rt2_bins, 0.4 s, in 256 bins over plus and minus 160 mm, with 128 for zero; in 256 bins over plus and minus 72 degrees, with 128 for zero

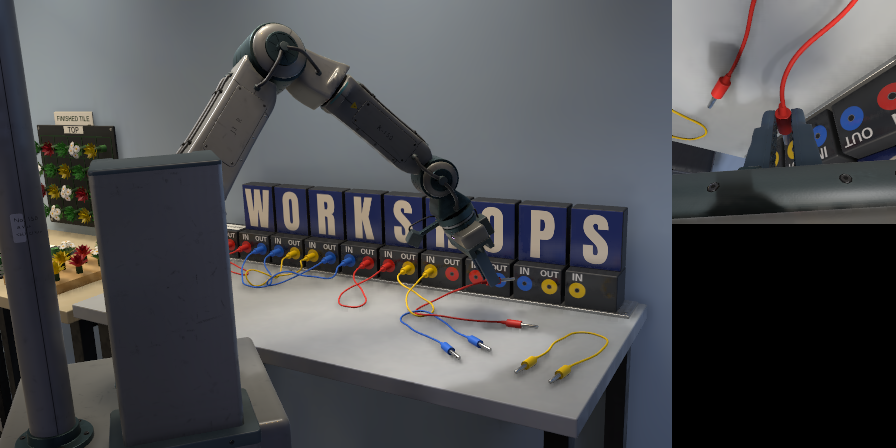R 219 -587 954, -4 -47 -88, 100 -9 0, 13. Base. Camera -927 18 1371, 94 -26 -23, -28 -96 -5

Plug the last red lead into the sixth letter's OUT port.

0 175 169 121 126 128 180 254 128 128 128
